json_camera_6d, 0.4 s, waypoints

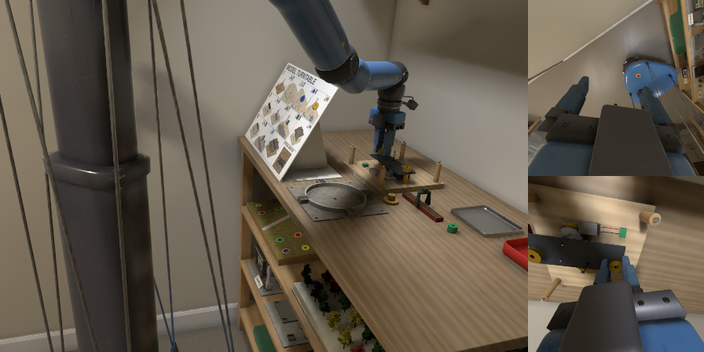R 355 -79 1343, -4 92 39, -58 -34 74, 24. L -493 -170 1360, -4 92 39, 91 19 -36, 94. Base. Camera 1367, 4 -92 -39
{"right": {"position": [0.355, -0.079, 1.343], "rotation": [-0.815, 0.194, -0.546, -0.578, -0.336, 0.743], "gripper": 0.024}, "left": {"position": [-0.493, -0.170, 1.360], "rotation": [0.402, -0.344, 0.849, 0.915, 0.191, -0.356], "gripper": 0.094}, "base": [0.000, 0.000, 0.000]}

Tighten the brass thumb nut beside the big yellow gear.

{"right": {"position": [0.355, -0.079, 1.343], "rotation": [-0.993, 0.008, -0.116, -0.110, -0.390, 0.914], "gripper": 0.000}, "left": {"position": [-0.493, -0.170, 1.360], "rotation": [0.402, -0.344, 0.849, 0.915, 0.191, -0.356], "gripper": 0.094}, "base": [0.000, 0.000, 0.000]}
